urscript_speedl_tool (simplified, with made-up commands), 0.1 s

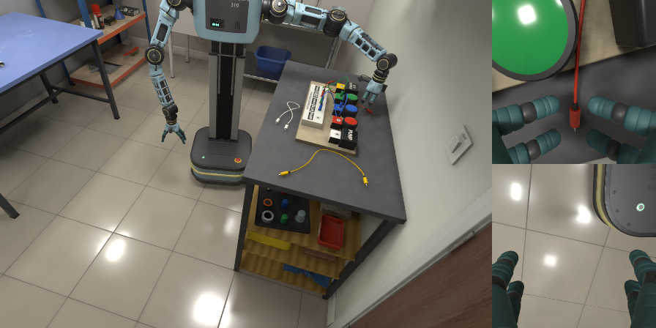R -345 1163 1301, 0 100 0, 100 0 -3, 112, tips 19 -66 131, 19 66 131, -19 66 131, -19 -66 131. L 677 723 1172, 0 100 0, 56 0 83, 23, tips 19 19 109, 19 -20 109, -19 -20 109, -19 20 109. Base. Camera 1612, 7 72 69, 100 -9 0

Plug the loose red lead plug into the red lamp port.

right: speedl(in_tool([0.000, 0.000, 0.000, 0.00, 0.00, 0.00]), a=5)
right: rq_move(0)
right: set_thumb([0.000, 0.000, 0.000])
right: set_index([0.000, 0.000, 0.000])
right: set_middle([0.000, 0.000, 0.000])
right: set_ring([0.000, 0.000, 0.000])
left: speedl(in_tool([-0.006, 0.003, 0.085, 0.00, 0.00, 0.00]), a=5)
left: rq_move(203)
left: set_thumb([0.000, 0.000, 0.000])
left: set_index([0.000, 0.000, 0.000])
left: set_middle([0.000, 0.000, 0.000])
left: set_ring([0.000, 0.000, 0.000])
set_base([0.000, 0.000, 0.00])
